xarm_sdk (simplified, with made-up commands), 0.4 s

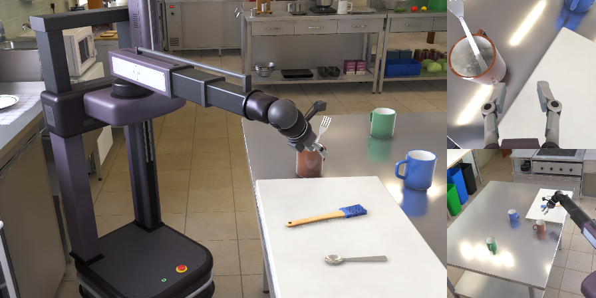R 833 49 1007, 10 70 -71, 99 -16 -1, 38. Camera 1441 -950 1517, -64 66 -40, 72 69 -2
arm.set_servo_cartesian([832.7, 48.6, 1007.1, -179.0, -44.8, 80.1])
arm.set_gripper_position(463)

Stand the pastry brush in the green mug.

arm.set_servo_cartesian([903.5, -23.9, 965.4, -179.5, -22.1, 70.3])
